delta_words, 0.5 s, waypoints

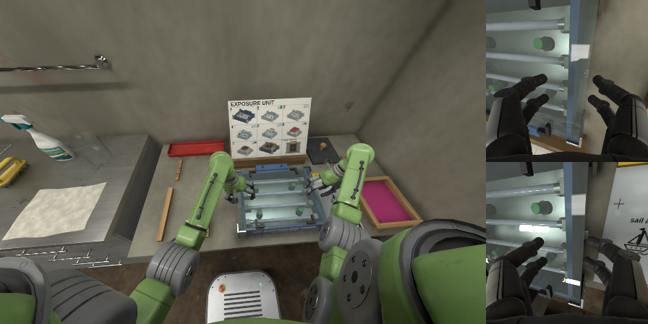R 336 670 370, -30 95 -3, 95 30 7, 64, tips 18 -43 146, 18 38 145, -18 34 145, -18 -43 147. L -1 671 344, 29 96 2, -95 29 -7, 70, tips 19 47 147, 18 -39 146, -18 -39 146, -18 45 147. Base. Camera 769, 0 78 63, 100 0 0

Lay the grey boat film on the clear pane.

R up 37 tipaway 0 open 5t500500500i500505501m500509501r500499500 L up 38 tipaway 0 close 1t500496500i500496500m500497500r500499499
